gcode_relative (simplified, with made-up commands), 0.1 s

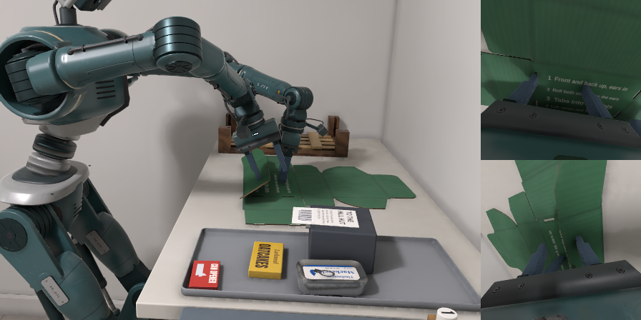R 521 -18 56, 38 2 -92, -92 -2 -38, 57. L 554 99 16, -15 0 -99, -1 -100 0, 85. Base. Camera 520 -1149 410, -6 96 -28, 100 7 2

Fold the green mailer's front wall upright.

T1 G91 G1 X0.1 Y-0.5 Z-0.4 A0.0 B0.0 C0.0 S55.7
T2 G91 G1 X0.0 Y0.0 Z0.0 A0.1 B0.1 C0.5 S85.0
